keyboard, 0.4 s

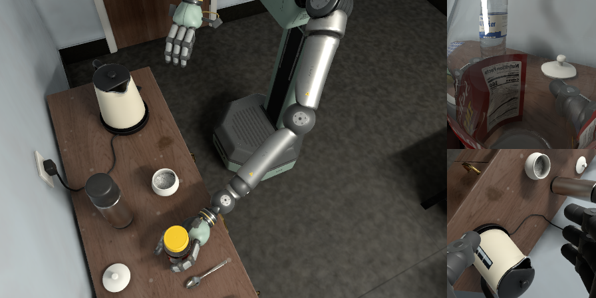R -86 675 706, -19 82 -54, -23 -57 -79, 84, tips 0 -52 145, 23 50 147, 0 50 147, -23 50 147. L -107 957 189, -66 4 -75, -75 2 66, 49, tips 0 39 145, 23 -28 147, 0 -28 147, -23 -28 147. Camera 1009, 5 86 51, 100 -5 0

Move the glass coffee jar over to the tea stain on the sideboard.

L> x6 index 0 -2 0 middle 0 6 0 ring 0 -2 0
